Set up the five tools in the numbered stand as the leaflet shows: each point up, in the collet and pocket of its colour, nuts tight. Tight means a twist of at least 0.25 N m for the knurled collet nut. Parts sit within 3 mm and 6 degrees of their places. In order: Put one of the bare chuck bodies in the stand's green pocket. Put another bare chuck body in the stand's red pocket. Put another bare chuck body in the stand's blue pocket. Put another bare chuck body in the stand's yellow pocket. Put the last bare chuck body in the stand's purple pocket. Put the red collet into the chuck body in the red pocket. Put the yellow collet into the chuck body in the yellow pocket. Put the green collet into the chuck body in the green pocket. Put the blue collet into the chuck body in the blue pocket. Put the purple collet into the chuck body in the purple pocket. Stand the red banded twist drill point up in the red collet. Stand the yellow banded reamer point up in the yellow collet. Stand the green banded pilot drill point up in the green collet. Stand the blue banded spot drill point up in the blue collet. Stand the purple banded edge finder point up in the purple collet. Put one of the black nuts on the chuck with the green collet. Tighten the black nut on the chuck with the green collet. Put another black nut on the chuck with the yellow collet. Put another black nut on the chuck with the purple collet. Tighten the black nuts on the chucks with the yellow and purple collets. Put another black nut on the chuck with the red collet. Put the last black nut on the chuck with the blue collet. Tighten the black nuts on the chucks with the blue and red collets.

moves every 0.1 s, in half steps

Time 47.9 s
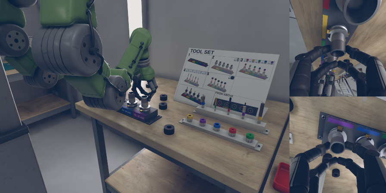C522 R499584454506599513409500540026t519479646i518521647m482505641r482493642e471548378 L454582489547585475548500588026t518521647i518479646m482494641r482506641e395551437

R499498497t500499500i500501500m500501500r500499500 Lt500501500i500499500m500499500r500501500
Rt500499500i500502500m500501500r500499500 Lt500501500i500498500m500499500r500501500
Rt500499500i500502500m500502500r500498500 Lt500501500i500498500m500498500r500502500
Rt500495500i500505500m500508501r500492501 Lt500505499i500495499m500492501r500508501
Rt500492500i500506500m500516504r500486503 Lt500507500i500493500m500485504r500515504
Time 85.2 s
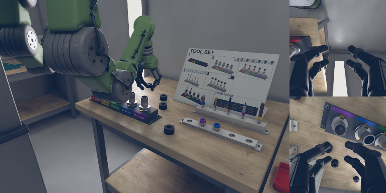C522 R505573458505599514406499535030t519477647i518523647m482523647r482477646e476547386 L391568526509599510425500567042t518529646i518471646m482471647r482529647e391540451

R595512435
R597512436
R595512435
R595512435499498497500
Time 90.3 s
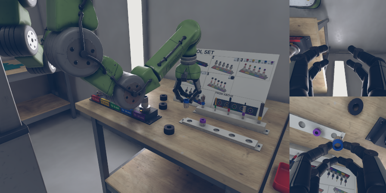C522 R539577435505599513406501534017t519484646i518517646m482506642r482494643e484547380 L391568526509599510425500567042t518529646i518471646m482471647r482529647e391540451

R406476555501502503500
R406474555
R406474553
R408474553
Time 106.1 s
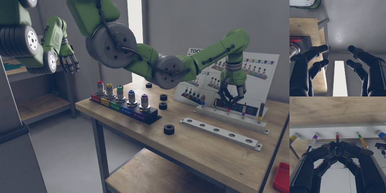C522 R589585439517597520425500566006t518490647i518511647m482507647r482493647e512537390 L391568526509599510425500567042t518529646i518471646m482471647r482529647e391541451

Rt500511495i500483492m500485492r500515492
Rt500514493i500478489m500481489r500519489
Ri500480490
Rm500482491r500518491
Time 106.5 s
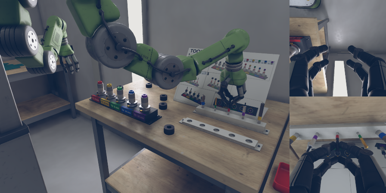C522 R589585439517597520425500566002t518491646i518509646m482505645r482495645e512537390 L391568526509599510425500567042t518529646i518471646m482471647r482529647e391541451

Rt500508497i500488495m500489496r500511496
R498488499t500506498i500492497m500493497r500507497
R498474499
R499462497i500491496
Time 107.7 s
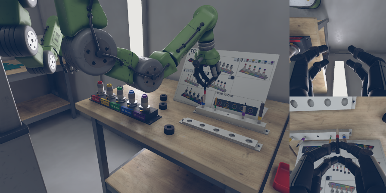C522 R561565444518596520425500566002t518491646i518509646m482505646r482495646e497539389 L391568526509599510425500567042t518529646i518471646m482471647r482529647e391541451

R389490528t500514493i500480489m500481490r500519490
R390490531i500480490
R389488535
R391488540
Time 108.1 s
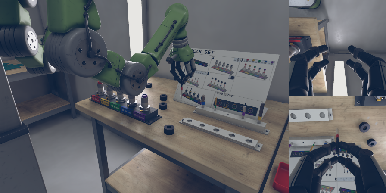C522 R538563451518596520425500567002t518491646i518509646m482505645r482495645e486541387 L391568526509599510425500567042t518529646i518471646m482471647r482529647e391541451

R393488542
R395488547
R397488550t500512494i500482491m500484491r500516491
R400488553m500483491r500517491
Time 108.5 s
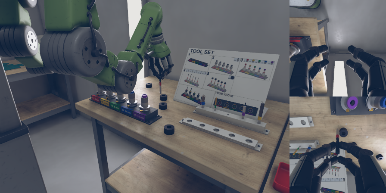C522 R516560462518596519425500567002t518491646i518509646m482505645r482495645e478541390 L391568526509599510425500567042t518529646i518471646m482471647r482529647e391541451

R399488555t500508497i500488495m500489495r500511495
R401488555i500489495m500490495r500510495
R403486556t500506497i500491496m500492496r500508496
R403486556t500508496i500489495m500490495r500510495
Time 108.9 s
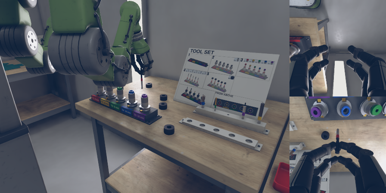C522 R495558474518597519425501567003t518491646i518509646m482506646r482494646e473538397 L391568526509599510425500567042t518529646i518471646m482471647r482529647e391541451

R401486555t500510495i500486494m500488494r500512494
R401486555t500511495i500484493m500485493r500515493
R403486556t500512494i500482491m500483491r500517491
R404486554t500513493i500480490m500481490r500519490
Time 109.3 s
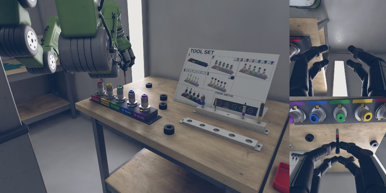C522 R474555487518597519425501567002t518491646i518509646m482505645r482495645e466534407 L391568526509599510425500567042t518529646i518471646m482471647r482529647e391541451

R404484554t500514493
R404484554
R403486556t500513494
R404488554
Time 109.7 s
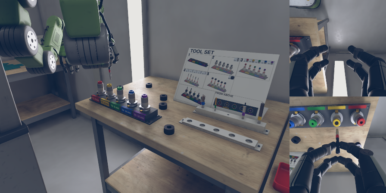C522 R453553499518597519425501567002t518492646i518509646m482505645r482495645e457529419 L391568526509599510425500567042t518529646i518471646m482471647r482529647e391541451

R406490555
R424504543
R447520528
R475522513
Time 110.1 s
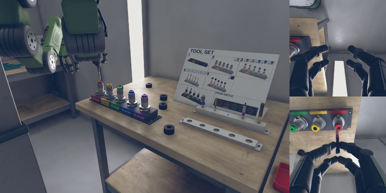C522 R439555508518597518425501567002t518491646i518509646m482505645r482495645e448524427 L391568526509599510425500567042t518529646i518471646m482471647r482529647e391541451

R493508502
Rm500482491r500518491
Rt500508496i500487494m500488494r500512494
Rt500505498i500491497m500493497r500507497
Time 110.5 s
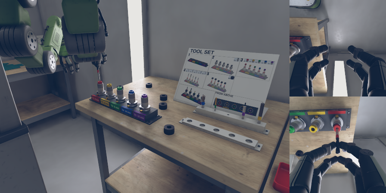C522 R438556508517597519425500566002t518491646i518509646m482505645r482495645e448525427 L391568526509599510425500567042t518529646i518471646m482471647r482529647e391541451

hold
hold
R503498497i500491496
hold
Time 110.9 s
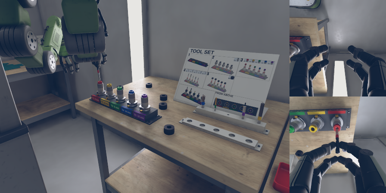C522 R439556508517597519425500566003t518490646i518509647m482506646r482494646e448525427 L391568526509599510425500567042t518529646i518471646m482471647r482529647e391541451

hold
hold
R501506498
R501516498
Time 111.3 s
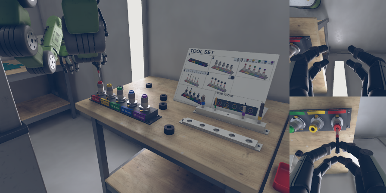C522 R439557508517597519425500566003t518490646i518509646m482506646r482494646e448525427 L391568526509599510425500567042t518529646i518471646m482471647r482529647e391541451

R501522498
R501526498
R501530496
R501532496
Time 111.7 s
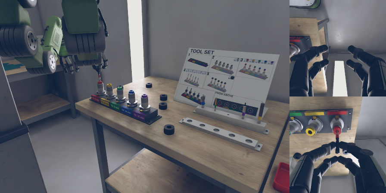C522 R439563508517597519425500566003t518490646i518509646m482506646r482494646e449528426 L391568526509599510425500567042t518529646i518471646m482471647r482529647e391541451

R501528496
R501520496
R499510496
hold
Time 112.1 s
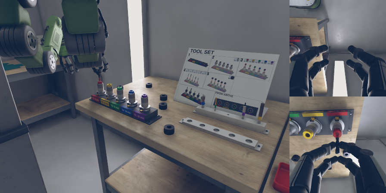C522 R439567508517597520425500566003t518490646i518509646m482506646r482494646e449530425 L391568526509599510425500567042t518529646i518471646m482471647r482529647e391541451

hold
R501500496
Rt500505498i500493497m500494497r500506497
R501498498t500502499i500498499m500498499r500502499
Rt500499500i500501500m500501500r500499500
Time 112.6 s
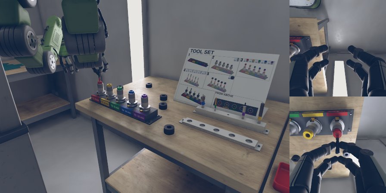C522 R439567508517597519425500566004t518490646i518510646m482506646r482494646e449530425 L391568526509599510425500567042t518529646i518471646m482471647r482529647e391541451

R501496496t500498500i500501500m500501500r500499500
Rt500498500i500501500m500502500r500498500
Rt500498500i500502500m500502500r500498500
Rt500495500i500505500m500507500r500493500
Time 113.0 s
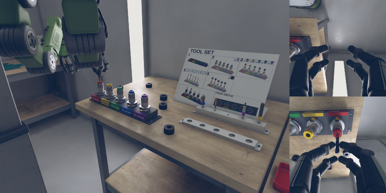C522 R439567508517597519425500566008t518488646i518511647m482508646r482492646e449530425 L391568526509599510425500567042t518529646i518471646m482471647r482529647e391541451

Ri500505500m500508500r500492500
Ri500504500
Rm500504501r500496501
R499490497
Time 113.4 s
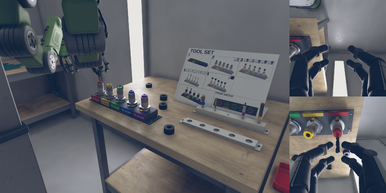C522 R439567508517597519425500566017t518483646i518516647m482516646r482484646e449530425 L391568526509599510425500567042t518529646i518471646m482471647r482529647e391541451

R499480497
R501466498
R501454496t500498500i500502500m500502500r500498500
R516442488
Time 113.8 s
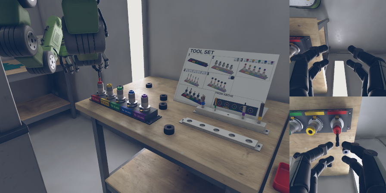C522 R439560508517597520425500566018t518483646i518517647m482517647r482483647e449527426 L391568526509599510425500567042t518529646i518471646m482471647r482529647e391541451

R536434480t500498500i500502500
R561444466
R583462455
R596484448
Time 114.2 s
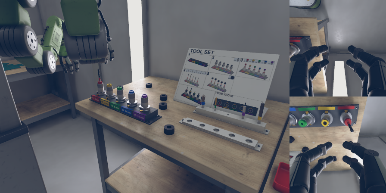C522 R450549502517596520425499566022t518481646i518519647m482519647r482481647e454526423 L391568526509599510425500567042t518529646i518471646m482471647r482529647e391541451

R598496447
R598506447
R598510447
R598510447
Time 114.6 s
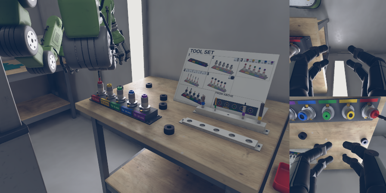C522 R471550491517596520425499566022t518481646i518519647m482519647r482481647e464530413 L391568526509599510425500567042t518529646i518471646m482471647r482529647e391541451

R598510447
R598512447
R600512447
R598512449
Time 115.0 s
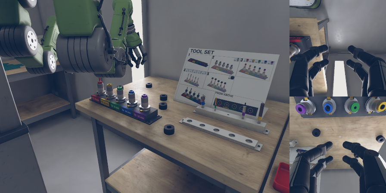C522 R492552481516597520425499566022t518481646i518519647m482519647r482481647e472534405 L391568526509599510425500567042t518529646i518471646m482471647r482529647e391541451

R598510449
R598510449
R598510447
R596510446
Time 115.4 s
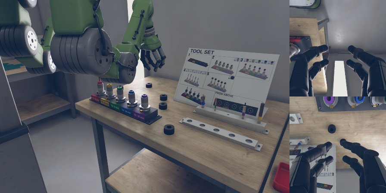C522 R512554470516597520425499566022t518481646i518519647m482519647r482481647e479537398 L391568526509599510425500567042t518529646i518471646m482471647r482529647e391541451

R596510448
R596510448
R598510449
R598510449
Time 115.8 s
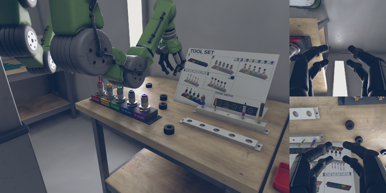C522 R533557460516597520425499566022t518481646i518519647m482519647r482481647e486538394 L391568526509599510425500567042t518529646i518471646m482471647r482529647e391541451

R598508449
R596510446
R596510448
R596508448
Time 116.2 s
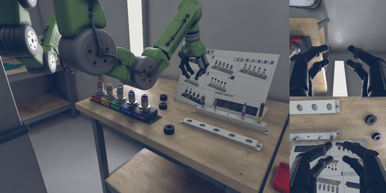C522 R554559449516597520425499566022t518481646i518519647m482519647r482481647e495538392 L391568526509599510425500567042t518529646i518471646m482471647r482529647e391541451

R596508448
R596508448
R594510447
R594510447
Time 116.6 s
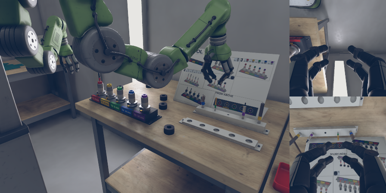C522 R574561439516597520425499566022t518481646i518519647m482519647r482481647e506536390 L391568526509599510425500567042t518529646i518471646m482471647r482529647e391541451

R596508448
R595508450
R595508450
R593512449
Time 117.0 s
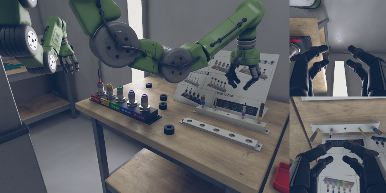C522 R595564428516597520425499566022t518481646i518519647m482519647r482481647e518531387 L391568526509599510425500567042t518529646i518471646m482471647r482529647e391541451

R591516451
R570524463
R545530476
R520524489
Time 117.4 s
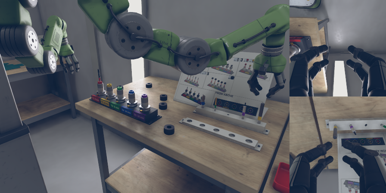C522 R610569420516597520425499566022t518481646i518519647m482519647r482481647e528525385 L391568526509599511425500567042t518529646i518471646m482471647r482529647e391541451

hold
R496500501
hold
hold
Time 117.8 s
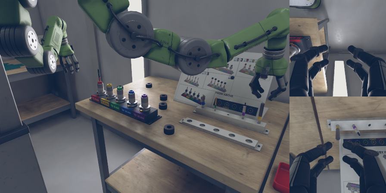C522 R611571419517597520425500566022t518481646i518519647m482519647r482481647e528526384 L391568526509599510425500567042t518529646i518471646m482471647r482529647e391541451

hold
hold
R496498501
hold
hold
